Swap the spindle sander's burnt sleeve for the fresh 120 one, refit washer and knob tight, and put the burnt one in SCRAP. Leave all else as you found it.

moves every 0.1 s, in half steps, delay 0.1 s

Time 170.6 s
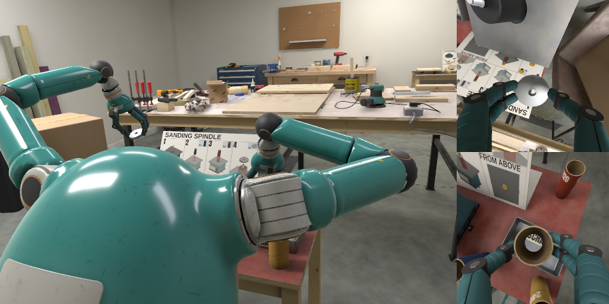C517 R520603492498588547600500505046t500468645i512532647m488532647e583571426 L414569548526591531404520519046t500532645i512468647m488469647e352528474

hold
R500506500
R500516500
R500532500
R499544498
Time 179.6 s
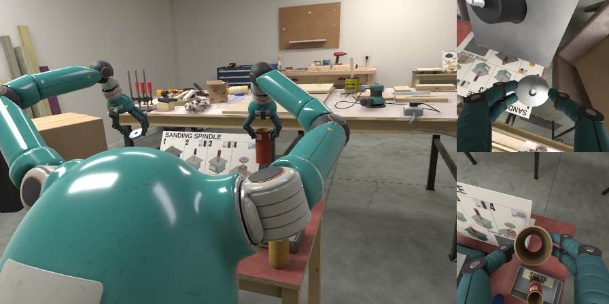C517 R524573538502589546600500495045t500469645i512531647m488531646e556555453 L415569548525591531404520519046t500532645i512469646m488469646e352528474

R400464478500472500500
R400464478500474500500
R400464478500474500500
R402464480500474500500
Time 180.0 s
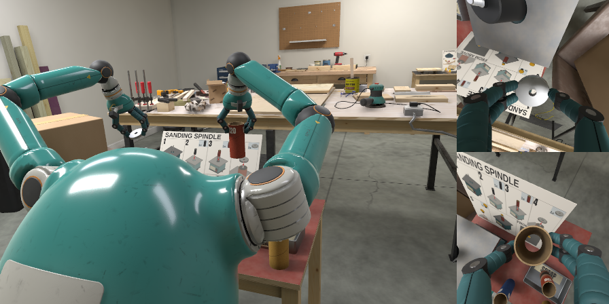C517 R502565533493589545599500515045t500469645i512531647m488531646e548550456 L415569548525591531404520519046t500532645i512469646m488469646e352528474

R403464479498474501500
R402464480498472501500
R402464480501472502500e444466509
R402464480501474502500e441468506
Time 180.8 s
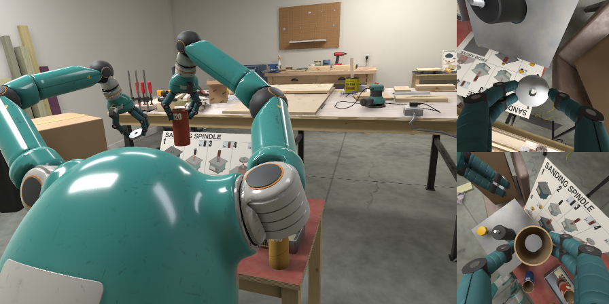C517 R458550523475589538584500554045t500469645i512531647m488531646e521538461 L415569548525591531404520519046t500532645i512469646m488469646e352528474

R417478481501480502500
R429488485501486502500
R439496488
R450502491500498500500
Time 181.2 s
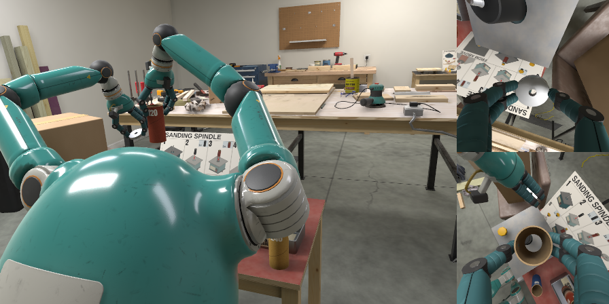C517 R439545519470589534575500566045t500469645i512531647m488531646e506533459 L414569548525591531404520519046t500532645i512469646m488469646e352528474

R463506492
R475506495
R486504497
hold
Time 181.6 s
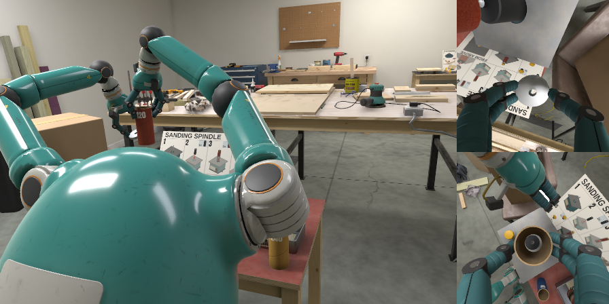C517 R430546517470589534575500566045t500469645i512531647m488531646e499532458 L415569548525591531404520519046t500532645i512469646m488469646e352528474

R499500498
R500500500
hold
hold
hold
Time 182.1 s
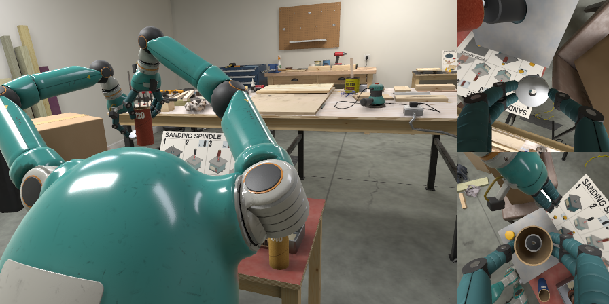C517 R430546517469589534575500566045t500469645i512531647m488531646e498532458 L415569548526591531404520519046t500532645i512469646m488469646e352528474

R500504500502500499500
R500512500
R500520500
R499526498
R499530498e511512509
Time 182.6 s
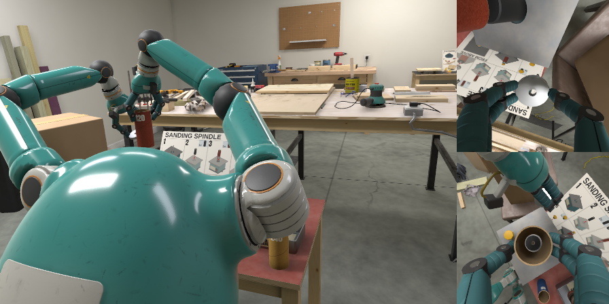C517 R430548517470589534575500566045t500469645i512531647m488531646e500534459 L414569548526591531404520519046t500532645i512469646m488469646e352528474

R498530501
R500532500499500498500
R500538500
R500550500
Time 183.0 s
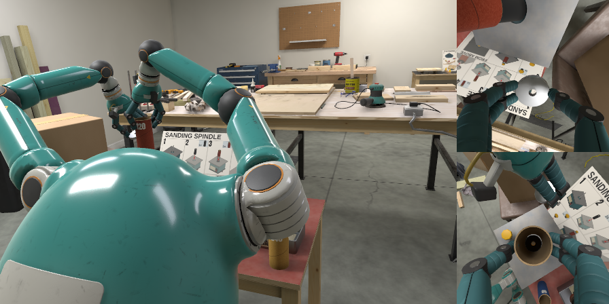C517 R430555517470589534575499566045t500469645i512531647m488531646e502538461 L414569548526591531404520519046t500532645i512469646m488469646e352528474

R500562500
R500570500 L500500500
R500570500
R500566500
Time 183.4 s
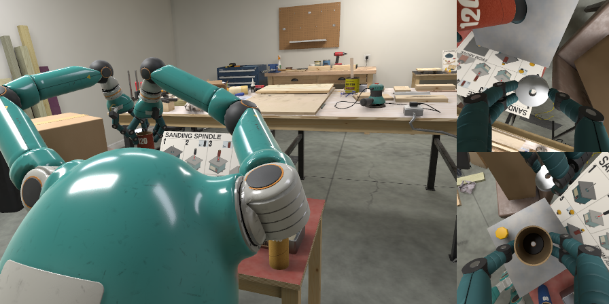C517 R430566517471589534575499566045t500469645i512531647m488531646e506547463 L415569548526591531404520519046t500532645i512469646m488469646e352528474

R500560500
R500548500e512524504
R500532500
R500520500
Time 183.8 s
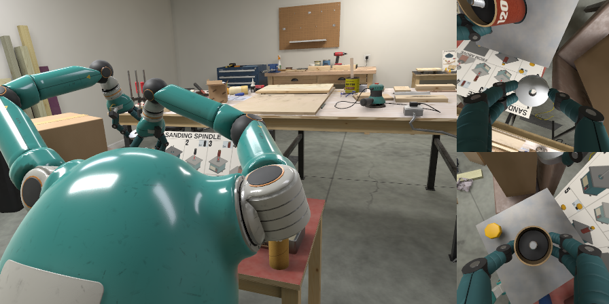C517 R430580517471589534575499566045t500469645i512531647m488531646e509554465 L414569548526591531404520519046t500532645i512469646m488469646e352528474

R500514500
hold
hold
Rt500506499i500495499m500495499
Rt500502500i500498500m500498500
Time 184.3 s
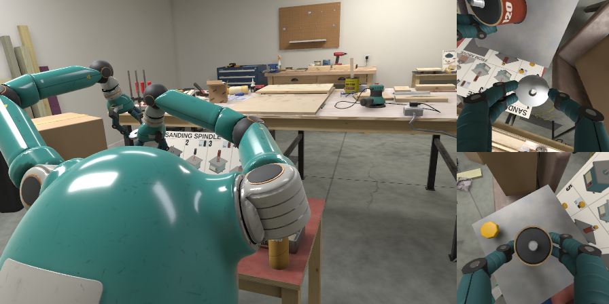C517 R430583517471589534575499566047t500467646i512531647m488531647e510556465 L414569548526591531404520519046t500532645i512469646m488469646e352528474

Rt500499500i500501500m500501500
Rt500498500i500502500m500502500
Rt500497500i500504500m500504500
Rt500496500i500504500m500505500
Rt500494500i500506500m500506500
hold
Rt500497500
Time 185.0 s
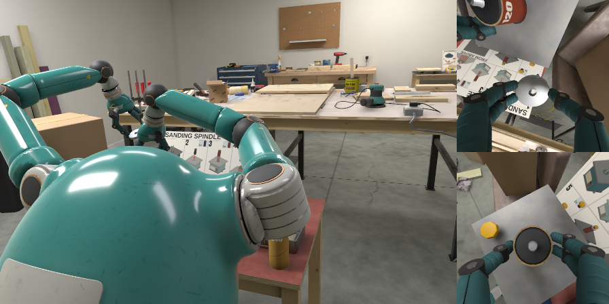C517 R430583517471589534575499566057t500462645i512537647m488537647e510556465 L414569548526591531404520519046t500532645i512469646m488469646e352528474

hold
Rt500496500i500504500m500504500
R502492496t500488500i500512500m500512500
R507480493t500489500i500511500
R514460485
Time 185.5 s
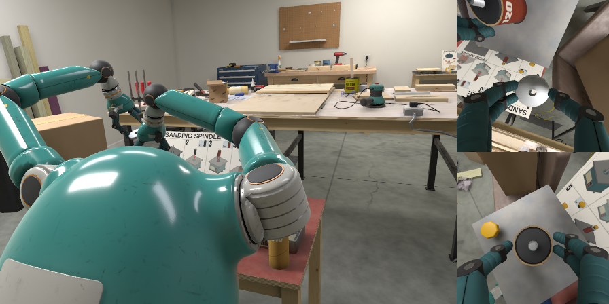C517 R430583517471589534575499566068t500457646i512542647m488542647e510556465 L414569548526591531404520519046t500532645i512469646m488469646e352528474

R523448480
R537446477 L504500492498500501500
R552450477 L509500482495500503500
R572464478 L518498466490500510500
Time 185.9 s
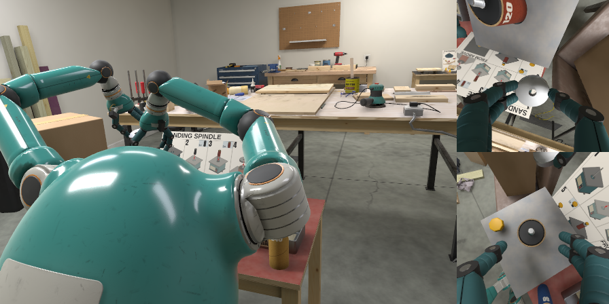C517 R434574513471589534575499566083t500449646i512550647m488550647e515551465 L414569548525591531404520519046t500532645i512469646m488469646e352527474

R590476480e581500491 L527496450483500514500
R601484482e589504485 L536496436478500517500
R604488482e592506478 L540498427476500519500
R598490484e579508478 L540498424475500520500
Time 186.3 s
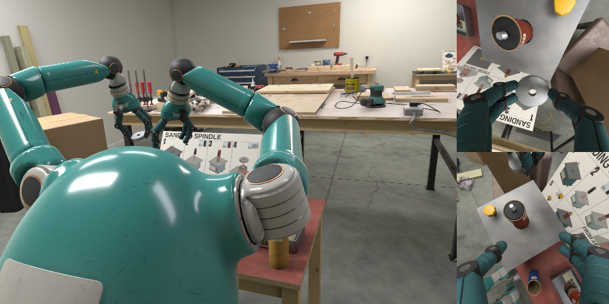C517 R454567508471589535575499566084t500449645i512550647m488550647e531551462 L420568537517597520402513517046t500532645i512469646m488469646e358521473

R585490486 L538500428477500520500e549464501
R559494491 L531508443481500515500
R537498494 L522512458485500510500
R516498499 L511512478492500506500
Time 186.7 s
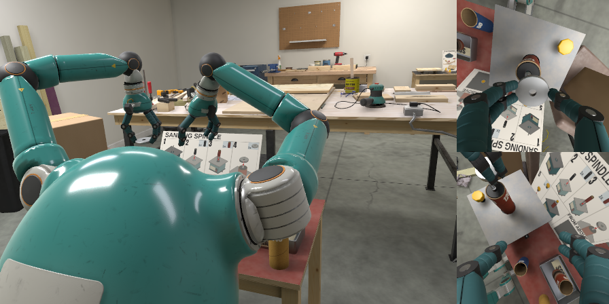C517 R471565505471589535575499566084t500449645i512550647m488550647e546553458 L427568523504600506401503516046t500532645i512469646m488469646e367514473

L504510492497500502500
L501506497
L500502500
hold
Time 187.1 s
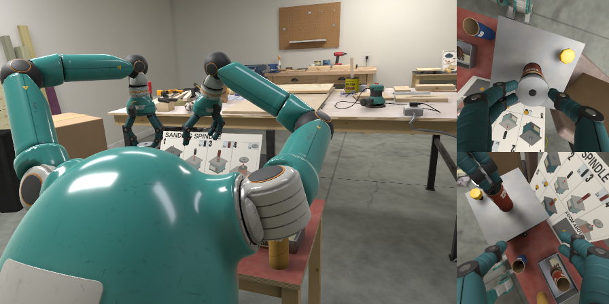C517 R474564505471589535575499566084t500449645i512550647m488550647e548553457 L430571518500600500401500516046t500532645i512469646m488469646e370513474

hold
L500500500
L500504500
L500508500
L500510500
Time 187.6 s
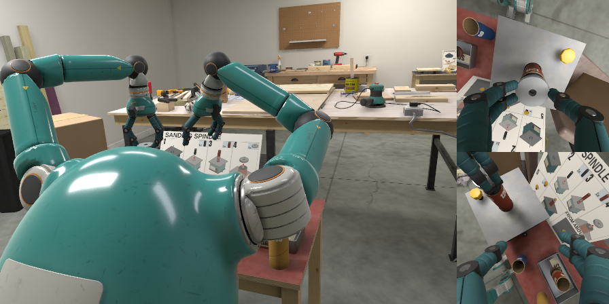C517 R474564505471589535575499566084t500449645i512550647m488550647e548553457 L430571518500600500401500516046t500532645i512469646m488469646e370513474

L500510500
L500510500
L500510500
L500510500
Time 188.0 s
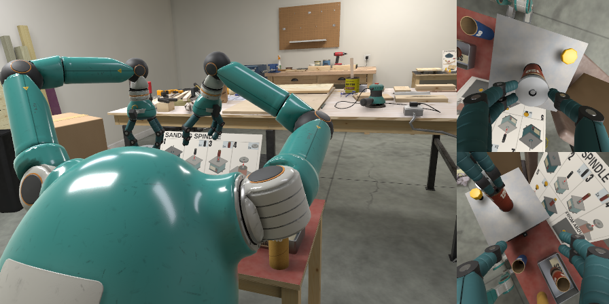C517 R474564505471589535575499566084t500449645i512550647m488550647e548553457 L430573518500600500401500516046t500532645i512469646m488469646e369513474

L500510500
L500510500
L500510500
L500510500
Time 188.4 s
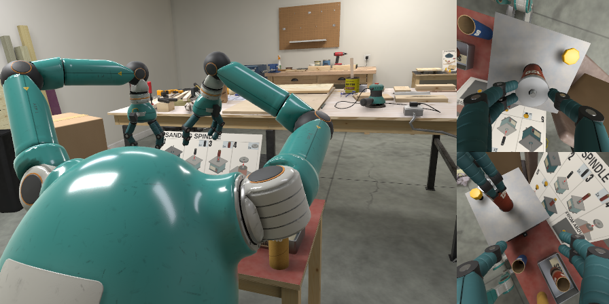C517 R474564505471589535575499566084t500449645i512550647m488550647e548553457 L430576518500600500401500516046t500532645i512469646m488469646e369514474

L500508500
L500504500
L500502500
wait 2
Lt500493499i500505499m500505499
Lt500500501i500501500m500501500
Lt500501500i500499500m500499500
Lt500503500i500497500m500497500
Lt500503499i500496500m500496500
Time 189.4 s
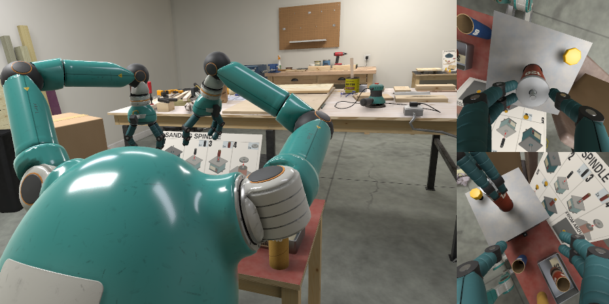C517 R474564505471589535575499566084t500449645i512550647m488550647e548553457 L430577518500600500401500516049t500534646i512468646m488468647e369514475

Lt500505499i500494500m500494500
Li500496500
Lt500502500m500497500
hold
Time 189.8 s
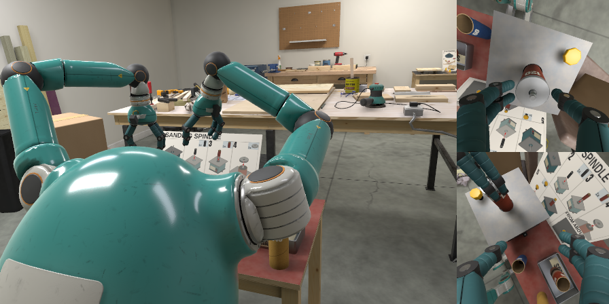C517 R474564505471589535575499566084t500449645i512550647m488550647e548553457 L430578518500600500401500516060t500539645i512463646m488462647e369514475

hold
L500494500t500502500i500497500m500498500
L500484500
L496472498i500498500
L489460495
